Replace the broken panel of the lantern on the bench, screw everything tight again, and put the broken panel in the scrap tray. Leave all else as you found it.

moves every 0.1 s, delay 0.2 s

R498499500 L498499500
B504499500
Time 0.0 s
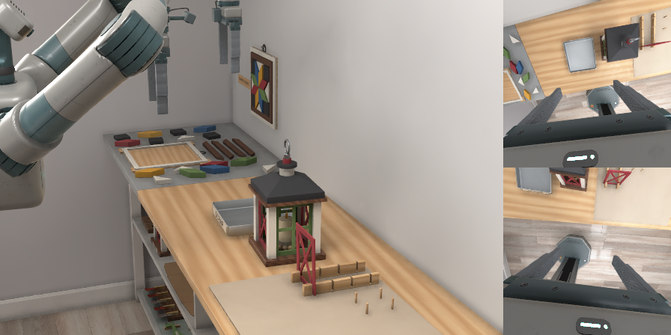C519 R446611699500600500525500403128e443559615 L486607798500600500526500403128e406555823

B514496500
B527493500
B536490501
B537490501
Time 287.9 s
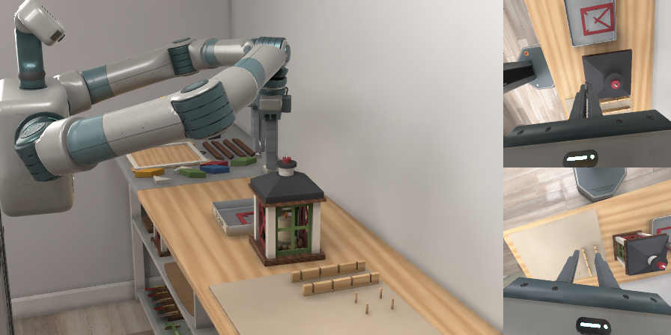C519 R513645687500600500508500600039e476591610 L511651753499600499595501530005e453599811

L528506505501492498500
L514513503
L505513502500498499500
L500509502
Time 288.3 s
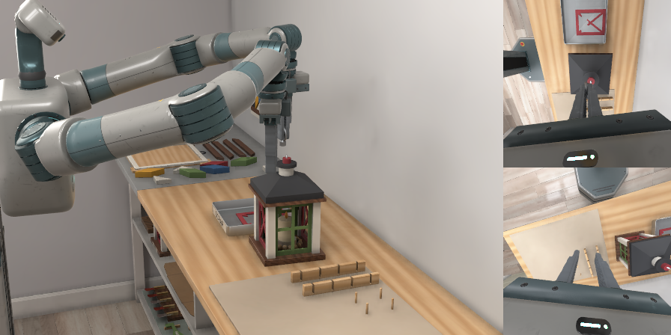C519 R513646685500600500509500600039e476592610 L524648754500600500591500541005e456599802

L499506501
hold
hold
hold
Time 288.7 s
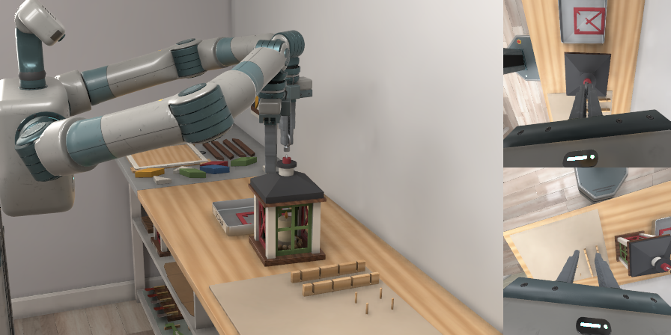C519 R513646686500600500508500600039e476592610 L525652755500600500591500542005e456600803

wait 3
R498499502 L497499502
R498499503
L497499502
hold
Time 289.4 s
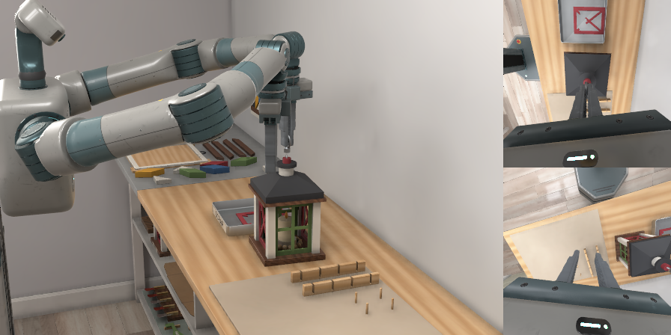C519 R513646686500600500509500600039e476592610 L525652755500600500591500542005e456601803

hold
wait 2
L498501501
L498503501
L498505501
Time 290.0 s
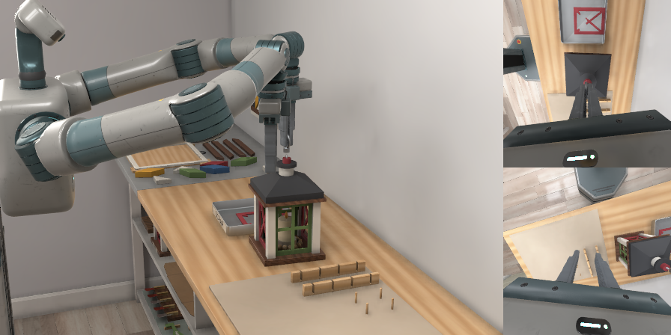C519 R513646686500600500509500600039e476592610 L525652755500600500591500542005e456601804

L498505501
L498505501
L498505501
L498505501
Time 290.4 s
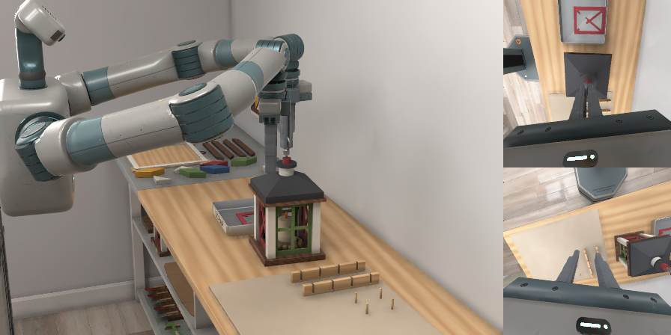C519 R513646686500600500509500600039e476592610 L525654755500600500591500542005e456602804

L498505501
hold
L498499501
hold
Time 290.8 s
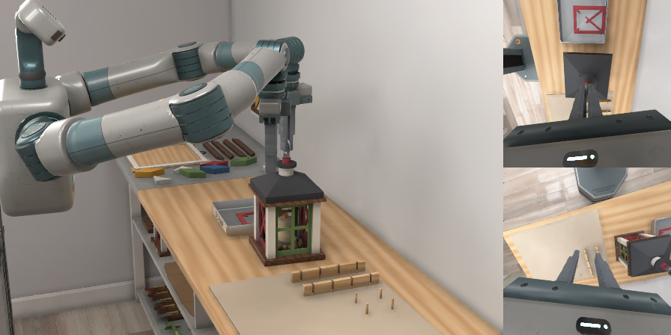C519 R513646686500600500509500600039e476592610 L525655755500600500591500542005e457603804

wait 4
L498499501500508500500
L498499501500518500500
L498499501500536500500
L498499501500551500500
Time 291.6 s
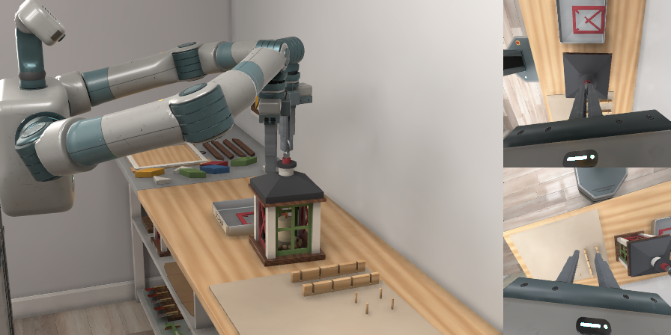C519 R513646686500600500509500600039e476592610 L525655755500600500594500535005e457603804

L498499501500562500500e502503496
L498499501500567500500
L498499501500569500500
L498499501500569500500
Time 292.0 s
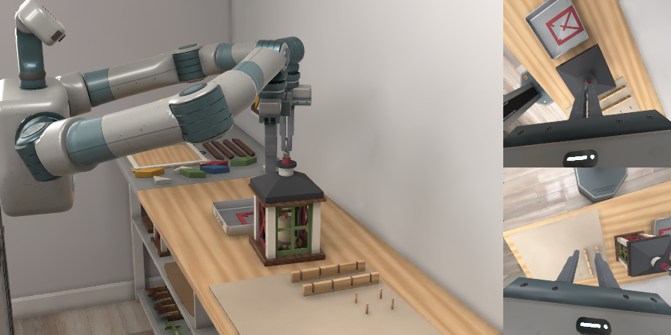C519 R513646686500600500509500600039e476592610 L525655755500600500596500472005e457604804

L498499501500569500500e502503496
L498499501500569500500
L498499501500569500500
L498499501500569500500
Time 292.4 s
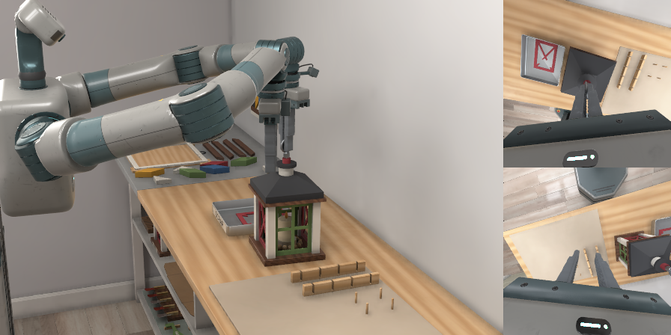C519 R513646686500600500509500600039e476592610 L525655755500600500547500412005e457605804

L498499501500569500500e501503497
L498499501500569500500
L498499501500569500500
L498499501500569500500
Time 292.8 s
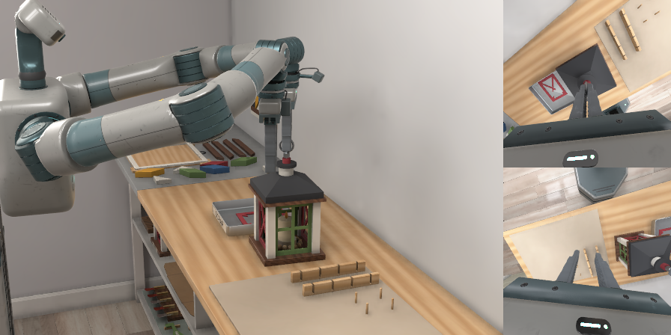C519 R513646686500600500509500600039e476592610 L525655755500600500460500408005e457606804

L498499501500569500500e501503497
L498499501500568500500
L498499501500568500500
L498499502500569500500e501502497
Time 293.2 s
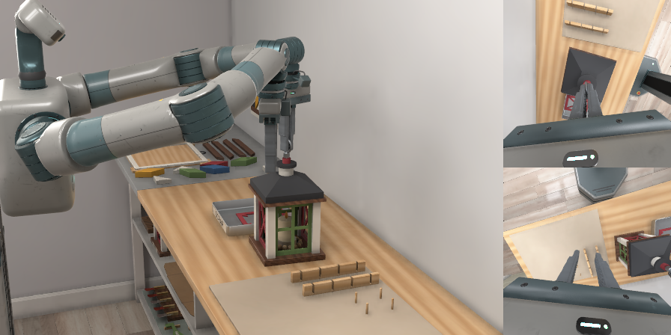C519 R513646686500600500509500600039e476591610 L525655755500600500411500455005e458607804

L498499502500569500500
L498499502500569500500
L498499501500569500500e500501497
L498499501500569500500
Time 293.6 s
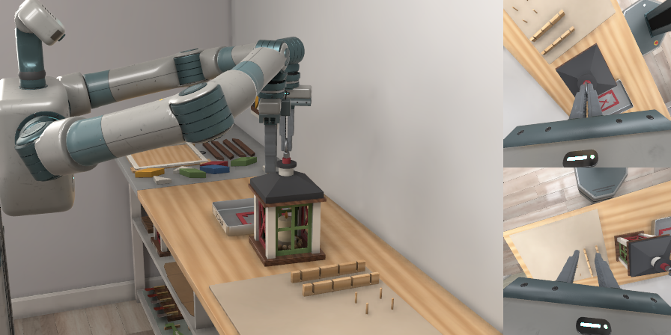C519 R513646686500600500509500600039e476591610 L525655755500600500405500532005e458607804

L498499501500569500500
L498499501500569500500
L498499501500569500500e500503498
L498499501500569500500
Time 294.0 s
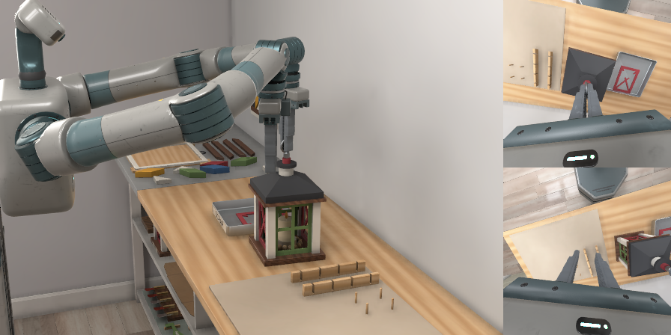C519 R513646686500600500509500600039e476592610 L525656755500600500457500590005e458608804

L498499501500569500500
L498499501500565500500e500501497
L498499501500547500500
hold
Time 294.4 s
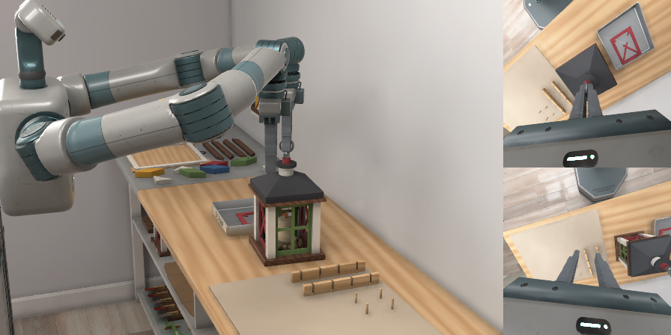C519 R513646686500600500509500600039e476592610 L525656755500600500533500594005e458608804

hold
hold
hold
L498499501500492500540
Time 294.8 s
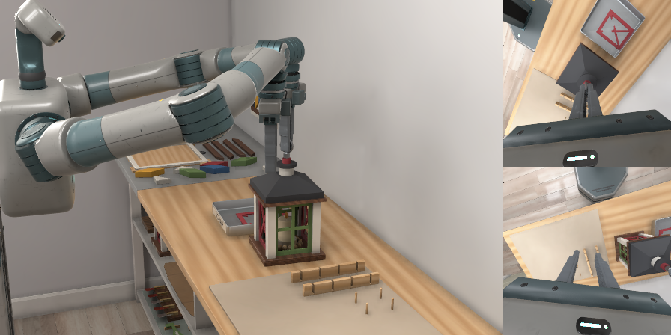C519 R513646686500600500509500600039e476592610 L525656755500600500553500585005e458608804

L498499501500482500540
L498499501500463500532
L498499501500446500500
L498499501500435499500e500498499
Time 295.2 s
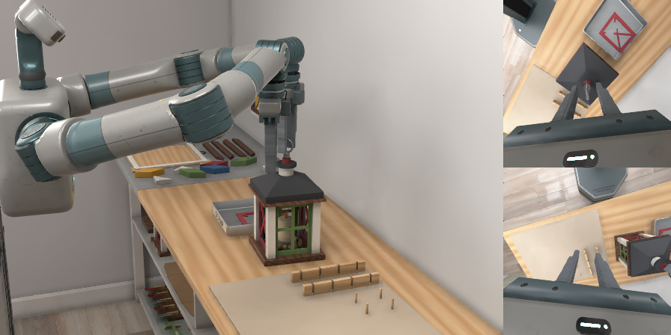C519 R513646686500600500509500600039e476592610 L525656755500600500537500593051e458608804

L498499501500430499500
L498499501500429499500
L498499501499428500500
L498499501499428500500e501500498
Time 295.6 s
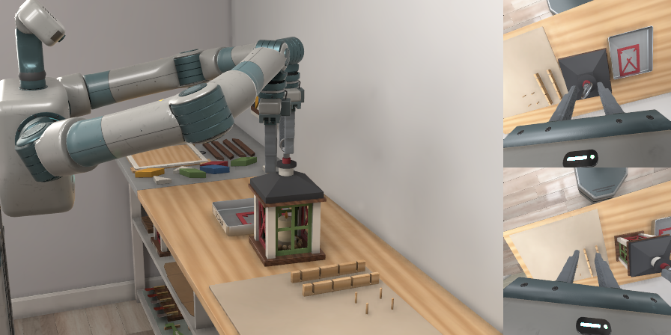C519 R513646686500600500509500600039e476592610 L525655755500600500462500592051e458607804

L499499501500428500500
L499499501500429500500
L498499500500429500500e501498496
L498499500500429500500
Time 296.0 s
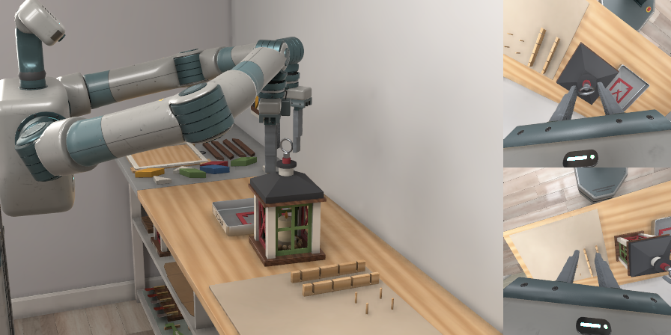C519 R513646686500600500509500600039e476592610 L525656755500600500406500534051e458607804

L498499501500428500500
L498499501500428500500
L498500501499428500500e501499498
L498499501499429500500
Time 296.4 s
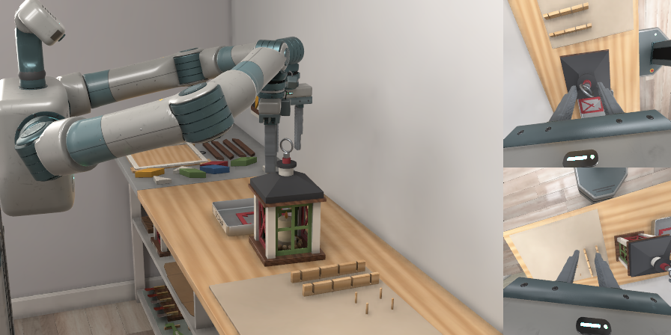C519 R513646686500600500509500600039e476592610 L525655755500600500411500454051e458607804

L498499501500429500500
L498499500500429500500e501497495
L498499500500428500500
L499499500500428500500
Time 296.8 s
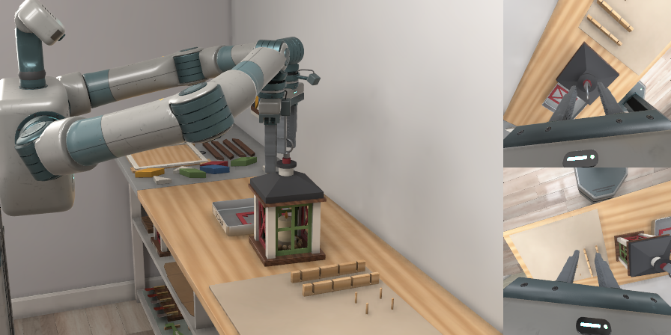C519 R513646686500600500509500600039e476592610 L525656755500600500473500404051e457606804

L498499501500428500500
L498499501500429500500e500497497
L498499501500429499500
L498498501500429499500
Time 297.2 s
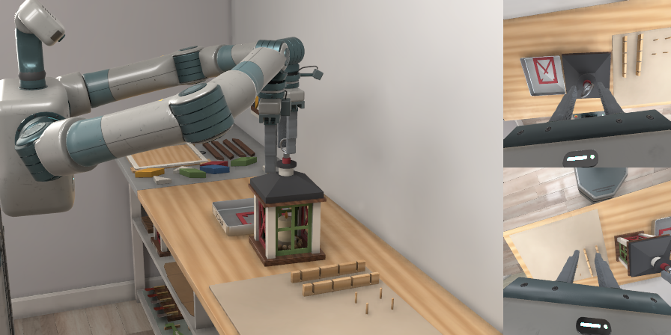C519 R513646686500600500509500600039e476592610 L525656755500600500553500415051e457605804

L498499501499428499500
L499499501499428500500
L499500501499428500500e500499498
L499499501500429500500
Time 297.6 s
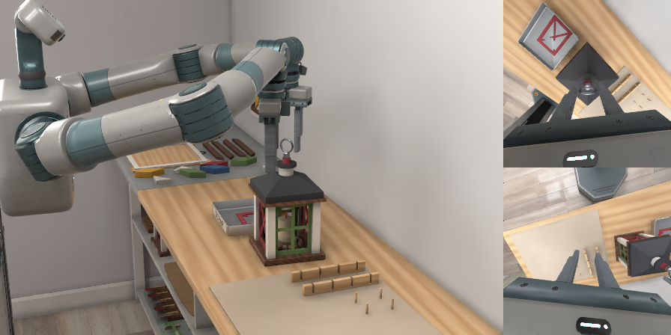C519 R513646686500600500509500600039e476592610 L525656755500600500600500492051e457604804

L498499501500434500500
L498499501500460500500
L498499500500492500460
L498499501500527500460e501501497
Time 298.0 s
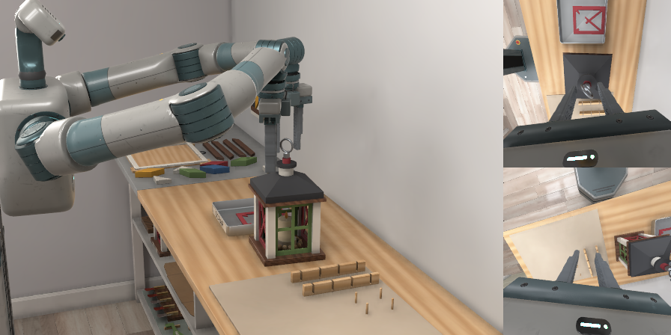C519 R513646686500600500509500600039e476592610 L525656755500600500585500553051e457603804

L498499500500551500460
L498499501500565500478
L498499501500570500500e501503497
L498499501500572500500
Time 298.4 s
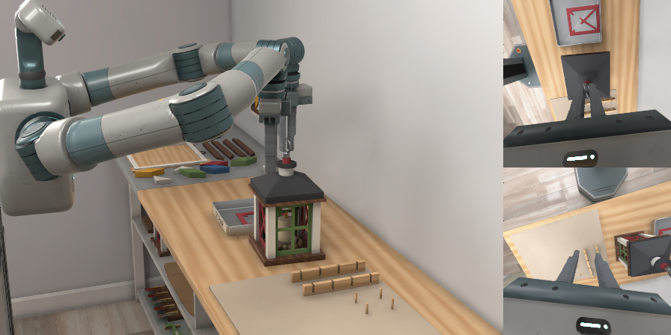C519 R513646686500600500509500600039e476591610 L525656755500600500599500512005e457604804

L498499501500572500500
L498499501500572500500
L497499501500572500500e502503497
L497499501500572500500
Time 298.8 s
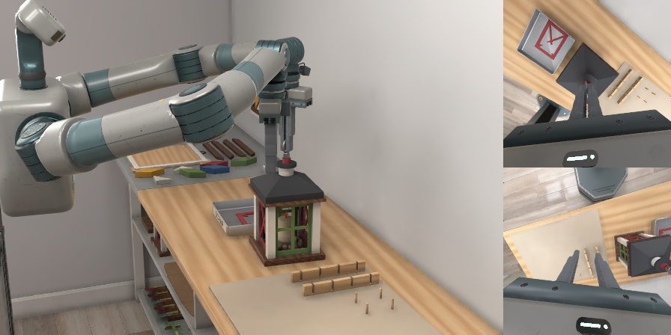C519 R513646686500600500509500600039e476592610 L525656755500600500576500435005e457605804

L497499501500572500500
L497499501500572500500
L497499501500572500500e502504497
L497499501500571500500
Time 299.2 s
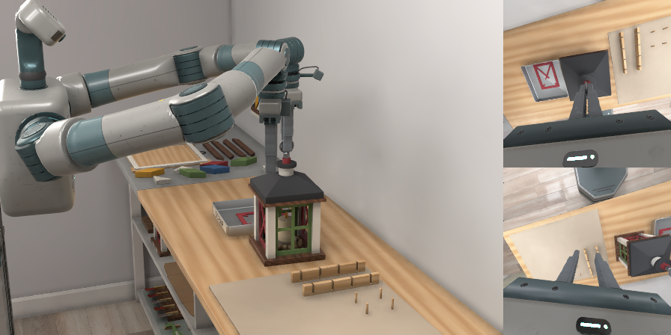C519 R513646686500600500509500600039e476592610 L525656755500600500503500400005e457606804

L497499501500571500500
L497499502500572500500e502501496
L497499502500572500500
L497499502500572500500
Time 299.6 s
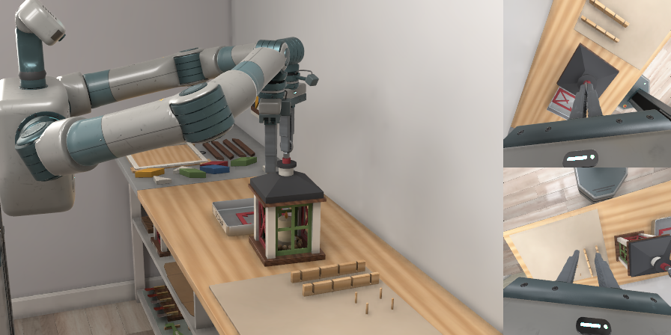C519 R513646686500600500509500600039e476591610 L525656755500600500429500430005e457607804

L498499502501571500500
L498499502501572500500e501503496
L498499502500572500500
L498499502500572500500
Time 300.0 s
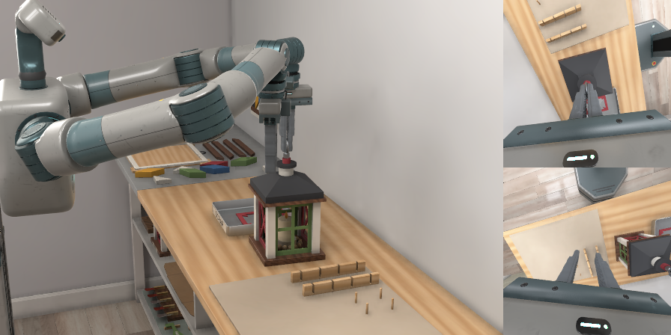C519 R513646686500600500509500600039e476592610 L525656755500600500400500505005e458607804

L498499502500571500500e501501496
L498499502500571499500
L498499502500572499500
L498499502500572499500
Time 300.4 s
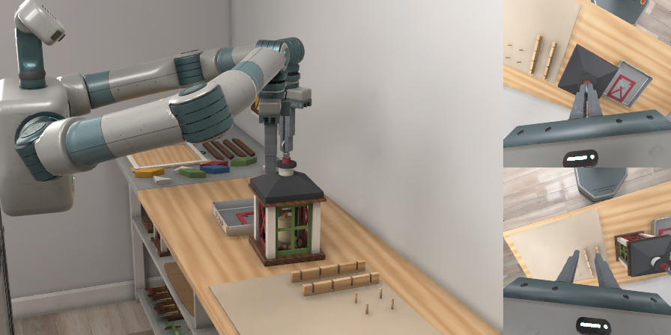C519 R513646686500600500509500600039e476592610 L525656755500600500445500583005e458608804

L498499502500572499500e502500497
L498499502500572499500
L499499501500568499500
L499499501500549499500
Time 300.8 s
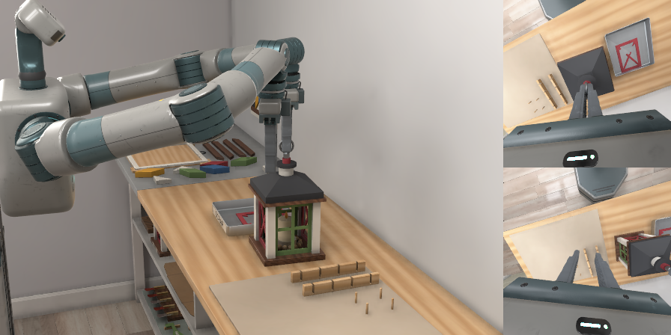C519 R513646686500600500509500600039e476592610 L525656755500600500514500599005e458608804

hold
hold
hold
hold
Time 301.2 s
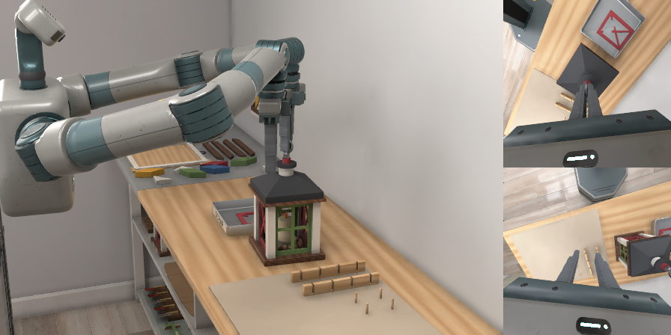C519 R513646686500600500508500600039e476592610 L525656755500600500554500584005e458609804

L498499501500492499540
L498499501500482499540
L498499501500463500532e500498498
L499499501500446500500
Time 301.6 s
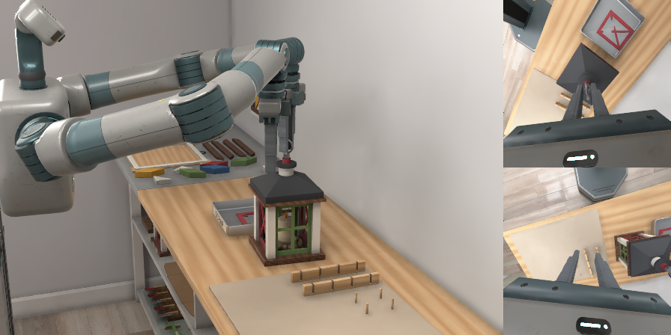C519 R513646686500600500509500600039e476592610 L525656755500600500548500588045e458609804

L499499501500434500500
L498499500500430500500
L498499500500429499500e500500498
L498499501500429499500
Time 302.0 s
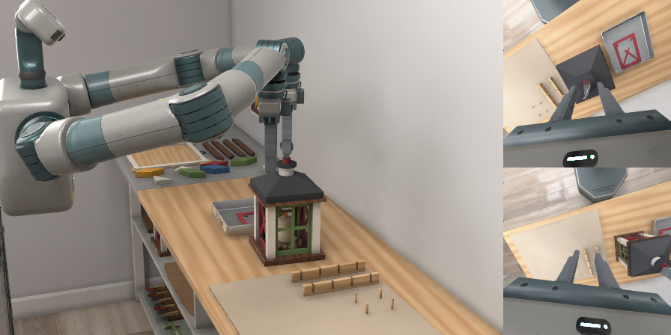C519 R513646686500600500509500600039e476592610 L525656755500600500482500598051e458608804

L498499501500428499500
L498499501499428500500e500499499
L498499501499428500500
L498499501500429500500
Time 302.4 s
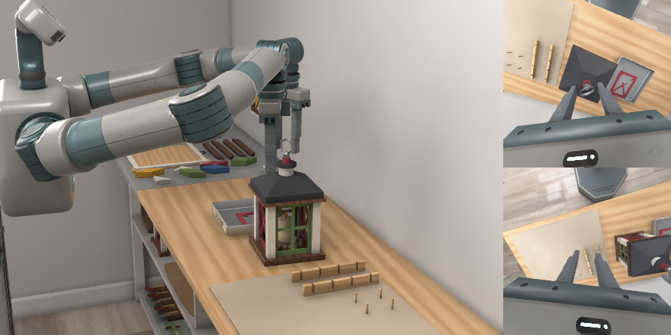C519 R513646686500600500509500600039e476592610 L525656755500600500416500554051e458608804

L498499501500429500500e501499496
L499499500500428500500
L499499501500428500500
L498499501500428500500e501497496
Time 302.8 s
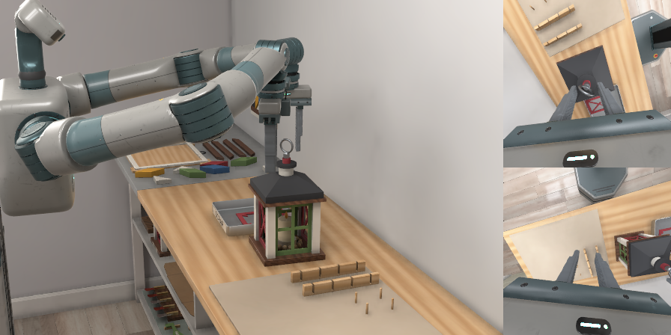C519 R513646686500600500509500600039e476592610 L525656755500600500403500474051e457607804

L498499501500429500500
L498499501499429500500
L498499500499428500500
L498499501499428500500e501499498
